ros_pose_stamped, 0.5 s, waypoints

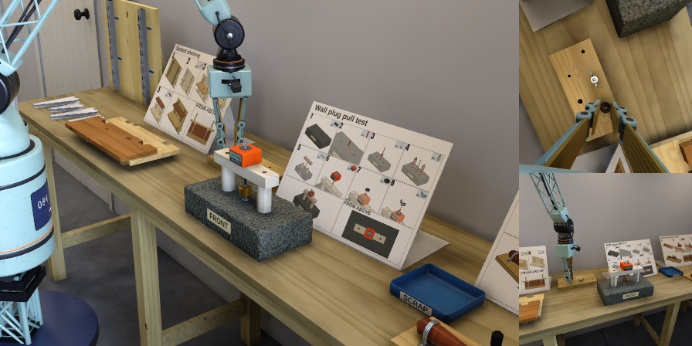R 676 121 74, 1 0 -100, -97 -23 -1, 25. Base. Camera 877 -1684 766, -6 92 -39, 100 7 1
pose: {position: {x: 0.6759, y: 0.1211, z: 0.0736}, orientation: {x: -0.783, y: 0.622, z: -0.002, w: 0.002}}
gripper: {position: 0.0249}
base: {forward: 0.0000, left: 0.0000, turn_left: 0.000}

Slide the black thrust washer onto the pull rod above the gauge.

pose: {position: {x: 0.7101, y: 0.0645, z: 0.1666}, orientation: {x: -0.732, y: 0.681, z: -0.002, w: 0.002}}
gripper: {position: 0.0000}
base: {forward: -0.0001, left: 0.0001, turn_left: 0.000}
